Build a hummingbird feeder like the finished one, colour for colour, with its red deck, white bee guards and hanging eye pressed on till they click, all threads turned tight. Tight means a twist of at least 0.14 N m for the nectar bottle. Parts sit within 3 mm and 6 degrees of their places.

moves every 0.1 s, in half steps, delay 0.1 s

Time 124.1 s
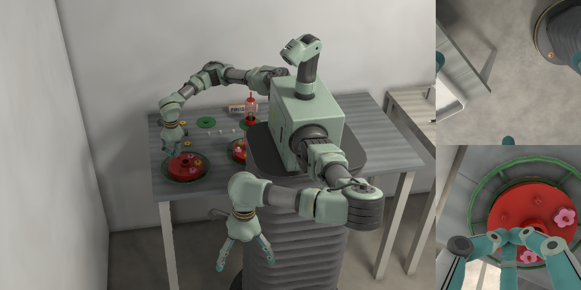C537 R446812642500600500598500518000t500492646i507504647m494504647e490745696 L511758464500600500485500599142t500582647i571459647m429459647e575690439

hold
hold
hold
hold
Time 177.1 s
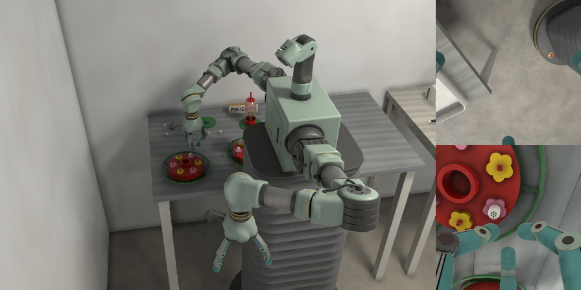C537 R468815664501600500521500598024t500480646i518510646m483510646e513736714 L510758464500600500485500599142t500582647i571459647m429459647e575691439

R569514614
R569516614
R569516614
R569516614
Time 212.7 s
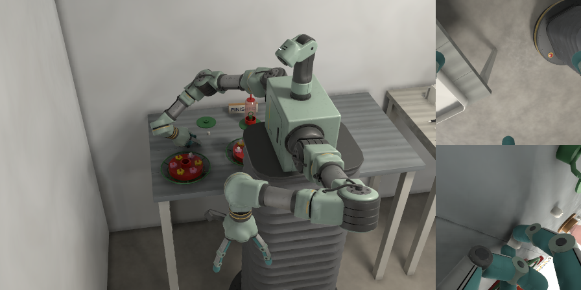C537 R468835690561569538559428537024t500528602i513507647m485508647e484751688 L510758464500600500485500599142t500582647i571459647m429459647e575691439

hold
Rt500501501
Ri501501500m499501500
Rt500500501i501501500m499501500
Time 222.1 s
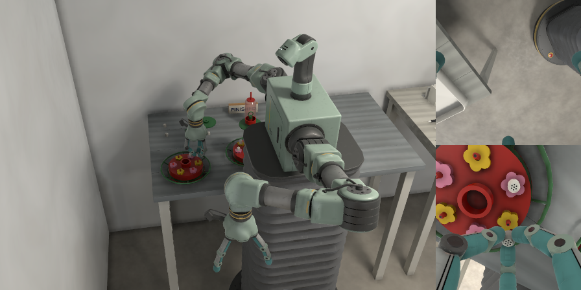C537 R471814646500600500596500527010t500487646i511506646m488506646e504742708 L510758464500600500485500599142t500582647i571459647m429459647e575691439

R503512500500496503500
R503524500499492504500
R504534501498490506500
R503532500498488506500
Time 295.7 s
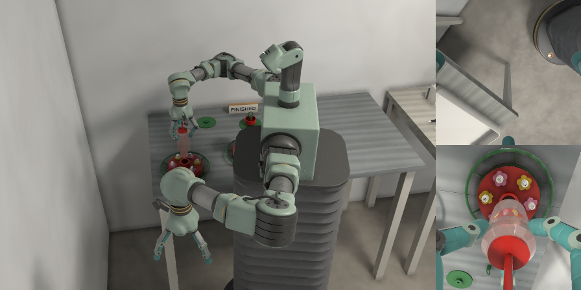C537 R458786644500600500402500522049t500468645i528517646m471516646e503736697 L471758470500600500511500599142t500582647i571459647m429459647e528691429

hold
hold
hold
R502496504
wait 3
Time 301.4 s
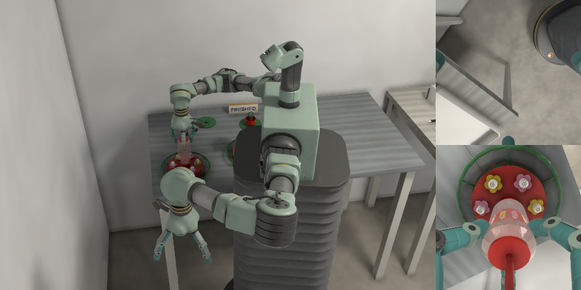C537 R458798644500600500419500441049t500468645i528517646m471517646e506753693 L471758470500600500511500599142t500582647i571459647m429459647e528691429

R502496501500496500500t500505499i493497498m507496498
R502496501500476500500t500499500i501500500m499500500
R502496501500450500500t500498500i502501500m498501500
R502496501499416502500t500497500i502501500m498502500
R503496500499390502500t500496500i503502500m497502500
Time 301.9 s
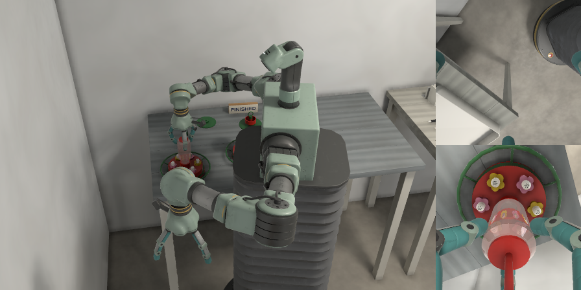C537 R458798644500600500429500429054t500466646i530518646m469517646e506752694 L471758470500600500511500599142t500582647i571459647m429459647e528691429

R504498501500372500500t500492500i506503500m494504500
R504498501500366500500t500492500
R503498502500364500500t500495501
R502498501500362500500i503501501
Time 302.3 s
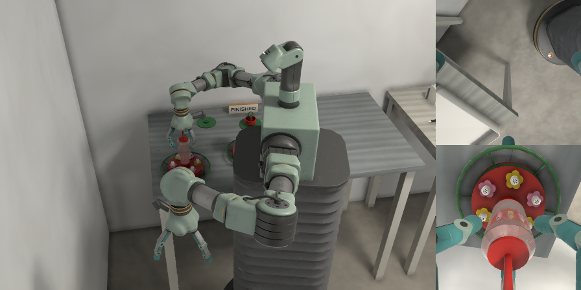C537 R458798644500600500491500400067t500458646i535521646m464521646e505747695 L471758470500600500511500599142t500582647i571459647m429459647e528691429

R502498501500362500500m499501501
R502498501500362500500
R502496501500364500500
R502496501500364500500
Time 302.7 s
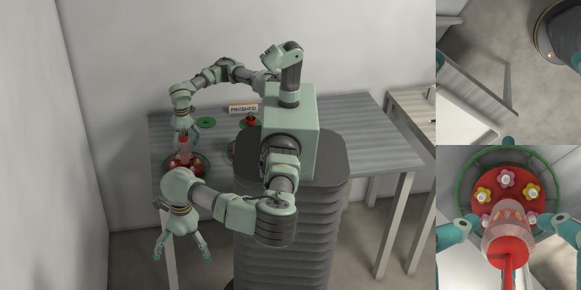C537 R458798644500600500563500423070t500457647i538522647m462522647e504741697 L471758470500600500511500599142t500582647i571459647m429459647e528691429

R503498500500362500500
R504498501500362500500
R504498501500362500500
R502496501500364500500
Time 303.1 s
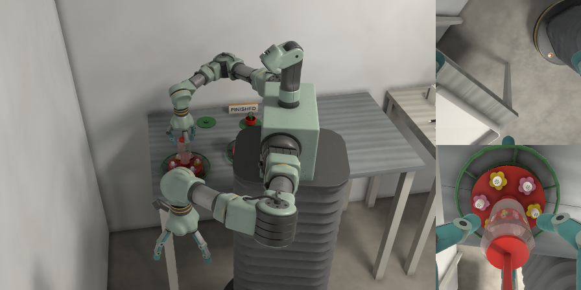C537 R458798644500600500599500489070t500457647i538522647m462522647e504736697 L471758470500600500511500599142t500582647i571459647m429459647e528691429

R502498501500362500500
R502498501500362500500
R503498500500362500500
R503498500500364500500
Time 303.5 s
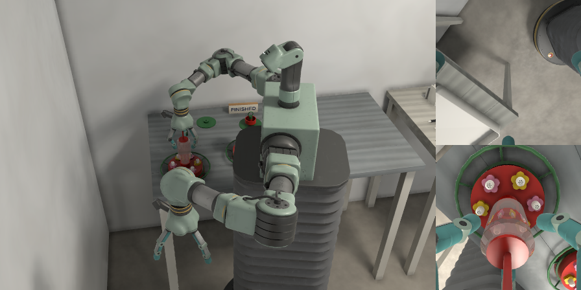C537 R458798644500600500579500561070t500457647i538522647m462522647e503731698 L471758470500600500511500599142t500582647i571459647m429459647e528691429

R503498500500364500500
R503498502500362500500
R502498501500362500500
R502498501500362500500
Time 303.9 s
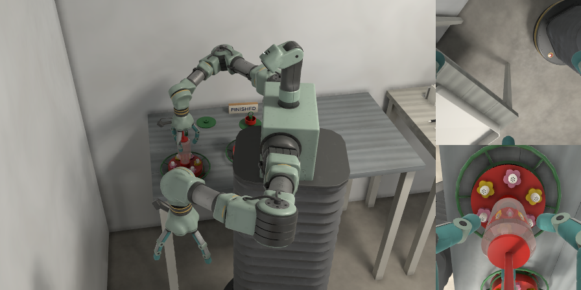C537 R458798644500600500515500599070t500457647i538522647m462522647e502727697 L471758470500600500511500599142t500582647i571459647m429459647e528691429

R503498500500362500500
R503498502500362500500
R502496501500362500500
R502496501500366500500
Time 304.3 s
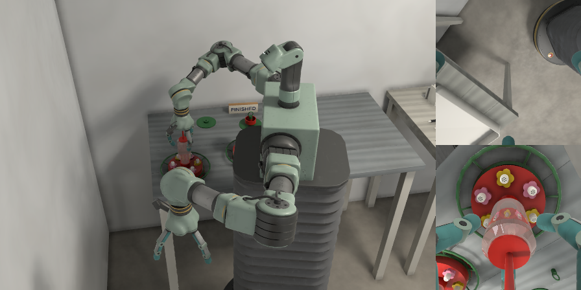C537 R458798644500600500441500581070t500457647i538522647m462522647e501723697 L471758470500600500511500599142t500582647i571459647m429459647e528691429

R503496500500382500500
R502498501500406500500
R503498502500440500500
R502498501
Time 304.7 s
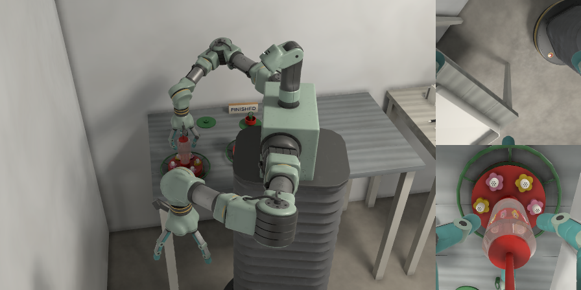C537 R458798644500600500404500530070t500457647i538522647m462522647e501719697 L471758470500600500511500599142t500582647i571459647m429459647e528691429

hold
hold
hold
Rt500504500i496498500m504498500
Rt500512500i489494500m511494500
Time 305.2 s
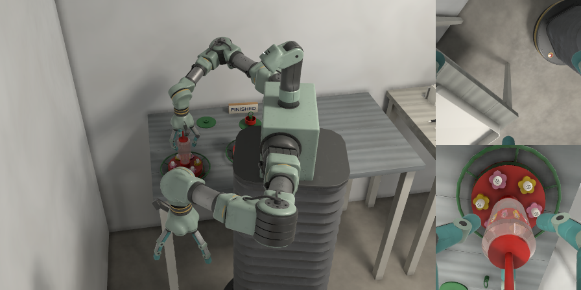C537 R458798644500600500402500522070t500457647i538522647m462522647e501719696 L471758470500600500511500599142t500582647i571459647m429459647e528691429

Rt500512500m511494500
Rt500503499i496497499m504497499
Rt500509497i488493496m511493496
Rt500517494i479487491m521488491
R502498501500502500500t500523491i473484486m526485487
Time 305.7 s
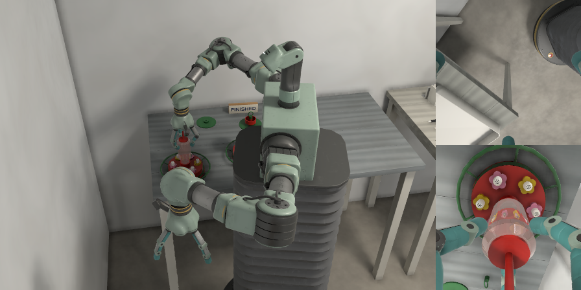C537 R458798644500600500402500522051t500466646i529517646m471517646e501719696 L471758470500600500511500599142t500582647i571459647m429459647e528691429

R504500501500516500500i474485487
R502502501500532500500t500521492
R503502500500550500500
R502500501500566500500
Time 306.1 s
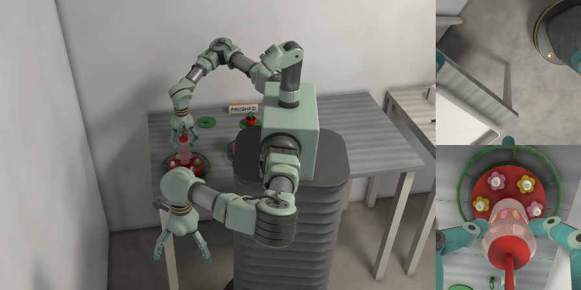C537 R458798644500600500405500531049t500468646i528517646m472516646e501719697 L471758470500600500511500599142t500582647i571459647m429459647e528691429

R502500501500594500500
R502502501500620500500
R503502502500638500500
R503502502500646500500
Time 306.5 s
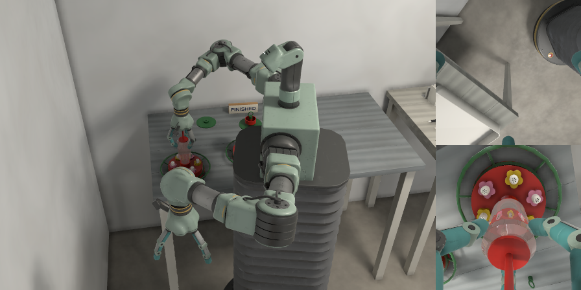C537 R458798644500600500434500575049t500468646i528517646m472516646e501722697 L471758470500600500511500599142t500582647i571459647m429459647e528691429

R503502502500648500500
R503502502500650500500
R503502502500650500500
R503502502500650500500
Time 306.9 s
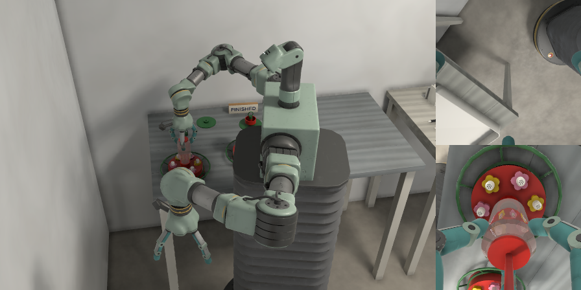C537 R458798644500600500510500599049t500468646i528517646m472516646e502726697 L471758470500600500511500599142t500582647i571459647m429459647e528691429

R503502502500650500500
R503502502500650500500
R503502502500650500500i475484488m524486489
R503502502500650500500
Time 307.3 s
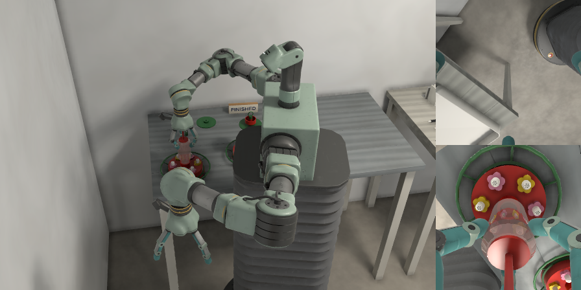C537 R458798644500600500581500559049t500468646i528517646m472516646e503731698 L471758470500600500511500599142t500582647i571459647m429459647e528691429

R503502502500650500500
R503502502500650500500
R504502501500650500500
R504502501500648500500
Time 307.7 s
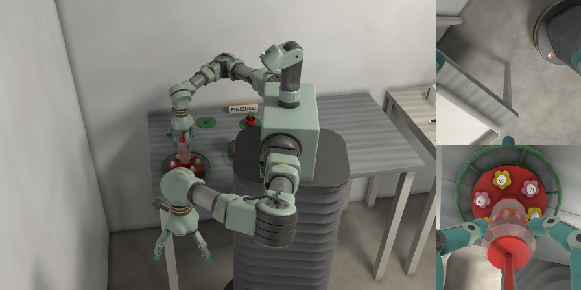C537 R458799644500600500598500480049t500468646i528516646m472516646e504736697 L471758470500600500511500599142t500582647i571459647m429459647e528691429

R504502501500648500500
R503502500500648500500
R503502500500650500500
R503502500500650500500
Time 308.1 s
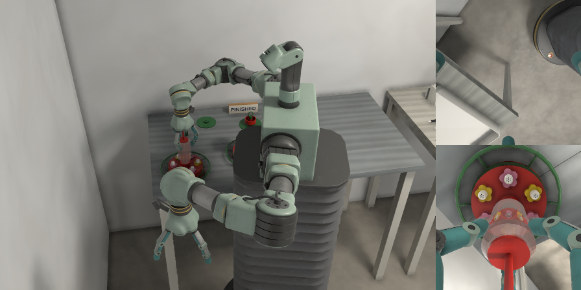C537 R458799644500600500551500414049t500467646i529516646m472516646e505742697 L471758470500600500511500599142t500582647i571459647m429459647e528691429

R503502500499650502500
R503502500499646502500
R503502500499626502500
R503502500500600500500
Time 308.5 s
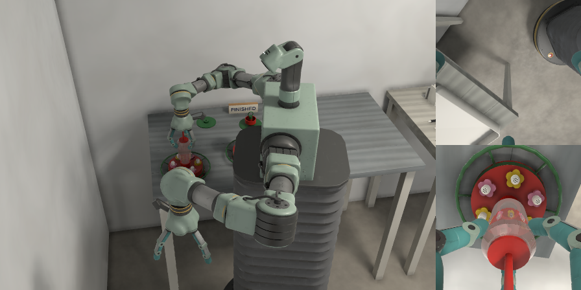C537 R458799644499600500471500404049t500468646i529516646m472516646e506748695 L471758470500600500511500599142t500582647i571459647m429459647e528691429

R503502500500562500500
hold
hold
hold
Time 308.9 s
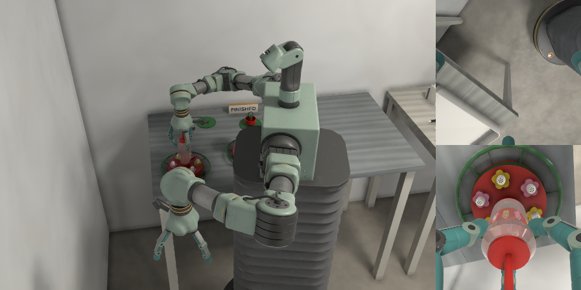C537 R458799644500600500439500421049t500468646i528516646m472516646e506752694 L471758470500600500511500599142t500582647i571459647m429459647e528691429

hold
R503498500t500516495i481487492m518489493
R503496500500496500500t500505498i493495498m506496498
R503496500500476500500t500499500i501500500m499500500
R503496500500450500500t500498500i502501500m499501500
R503496500500416500500t500498500i503502500m498502500
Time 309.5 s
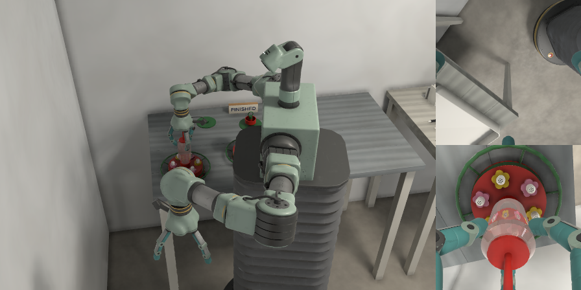C537 R458799644500600500440500420050t500466646i529517646m471516646e506751694 L471758470500600500511500599142t500582647i571459647m429459647e528691429

R503498500500390500500t500497500i503502500m497503500
R502498501500372500500t500492500i507504500m493505500
R502498501500366500500t500494500
R502498501500364500500
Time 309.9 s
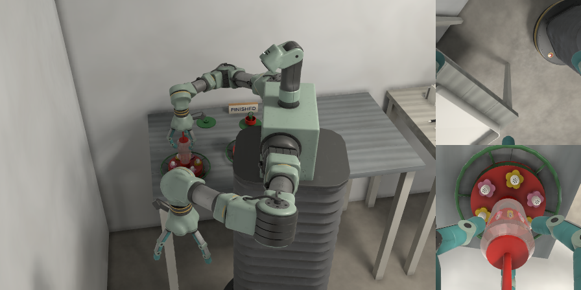C537 R458799644500600500491500400060t500462646i533519646m467519646e505747695 L471758470500600500511500599142t500582647i571459647m429459647e528691429

R502498501500362500500
R503498502500362500500t500499500
R503496502500362500500
R504496501500364500500
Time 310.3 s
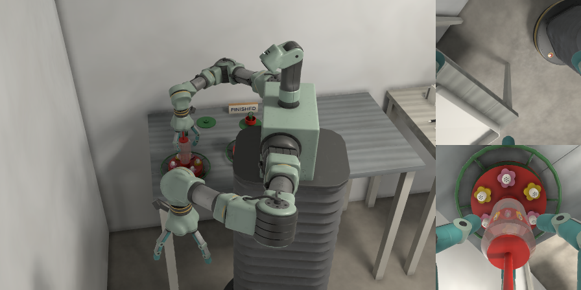C537 R458799644500600500563500422069t500458646i537522646m463522646e504741697 L471758470500600500511500599142t500582647i571459647m429459647e528691429

R503498500500366500500
R503498500500382500500
R502498501500406500500
R502498501500440500500
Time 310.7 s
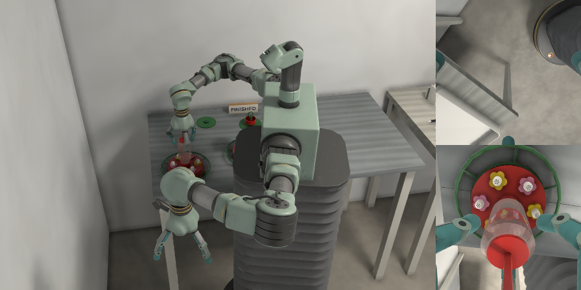C537 R458799644500600500599500485070t500457646i537522646m463522646e504736697 L471758470500600500511500599142t500582647i571459647m429459647e528691429

R502498501
hold
hold
hold
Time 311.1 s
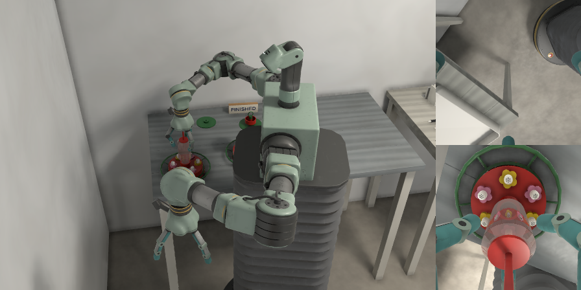C537 R458799644500600500599500512070t500457646i537522646m463522646e504735697 L471758470500600500511500599142t500582647i571459647m429459647e528691429

Rt500503500i497498500m503498500
Rt500511500i490494500m510494500
Rt500511500
Rt500501500i499499500m501499500
Rt500505499i493496498m507496498
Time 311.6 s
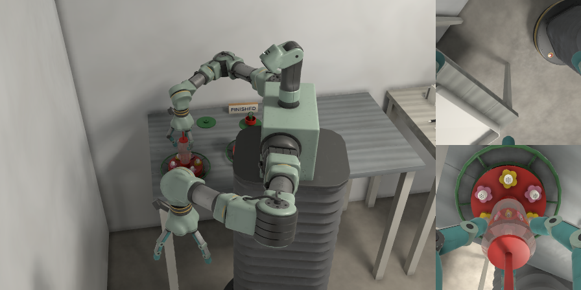C537 R458799644500600500599500512053t500466646i530517646m470517646e504735697 L471758470500600500511500599142t500582647i571459647m429459647e528691429

Rt500513496i483490494m517490494
Rt500523492i473484488m527484488
Ri474485488m526485488
R502500501500502500500
R502508501500516500500
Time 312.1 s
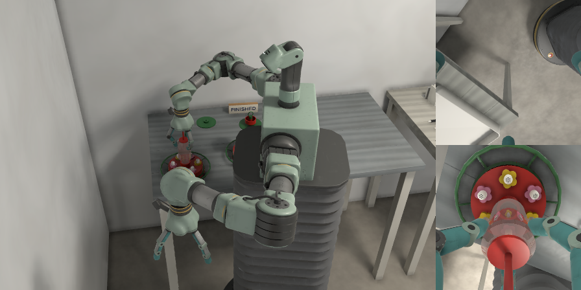C537 R458799644500600500599500512049t500467646i528516646m472516646e504735697 L471758470500600500511500599142t500582647i571459647m429459647e528691429

R502518501500532500500
R502520501500550500500
R500520503500566500500
R502518504498586499500
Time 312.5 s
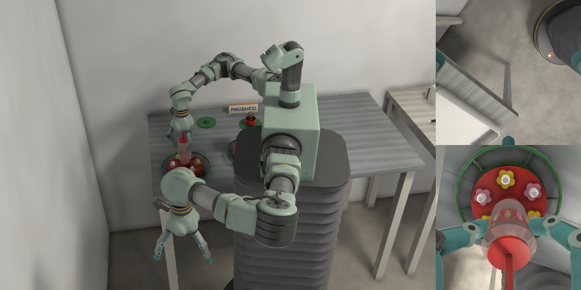C537 R458799644499600500600501498049t500468645i529516645m472517645e504736697 L471758470500600500511500599142t500582647i571459647m429459647e528691429

R502518504498602499500
R502518504498614499500
R503518502500620500500
R503518502500622500500
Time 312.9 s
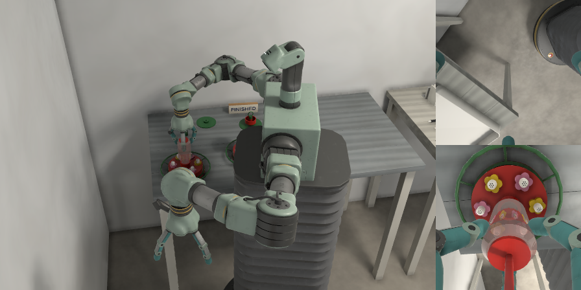C537 R458799644499600500586501449049t500468645i529516645m473517645e504739697 L471758470500600500511500599142t500582647i571459647m429459647e528691429

R503518502500622500500
R503518502498622499500
R503518502498620499500
R503518502498608499500
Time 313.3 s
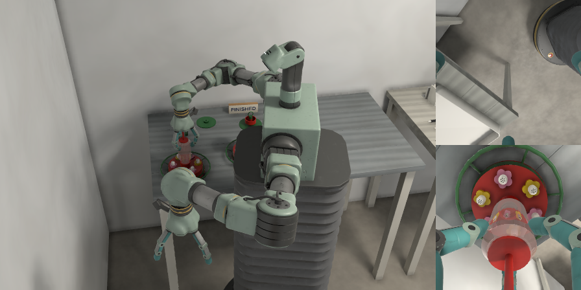C537 R458799644499600500535501407049t500468645i529516645m473517645e505744696 L471758470500600500511500599142t500582647i571459647m429459647e528691429

R503518502500594500500
R503518502500582500500
R504518501500578500500
R503518500498576499500
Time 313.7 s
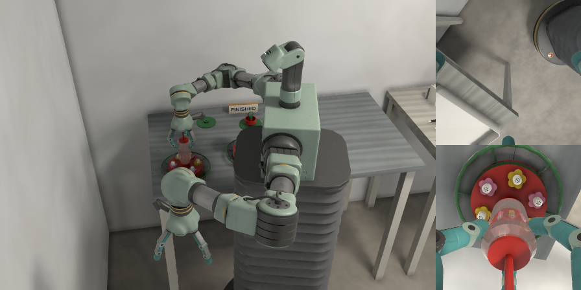C537 R458800644499600500486500401049t500468645i529516645m473517645e506748695 L471758470500600500511500599142t500582647i571459647m429459647e528691429

R504518501498576499500
R503518502498576499500
R504518501500572500500
R504518501500554500500
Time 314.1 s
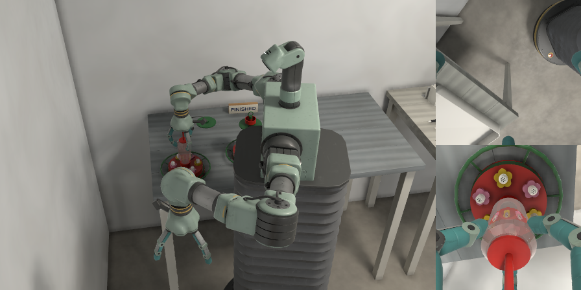C537 R457800644500600500442500418049t500468645i531514645m474517645e506751694 L471758470500600500511500599142t500582647i571459647m429459647e528691429

hold
hold
hold
hold
